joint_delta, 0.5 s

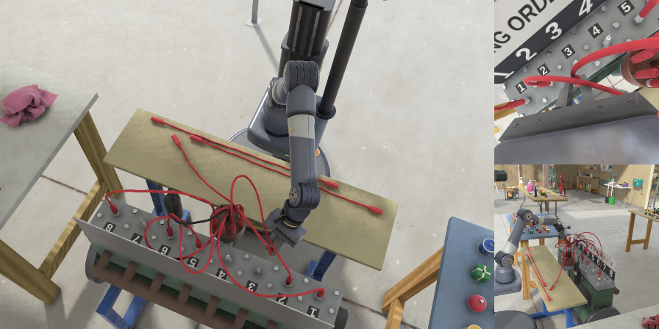R joints -23 37 66 -23 57 52, 637 167 137, 46 -16 -87, -34 -94 0, 17. Torso joints 375. Base. Camera 1100 217 1419, -47 -15 -87, -37 93 4

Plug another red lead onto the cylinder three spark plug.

R533511550425317463484 B500500500
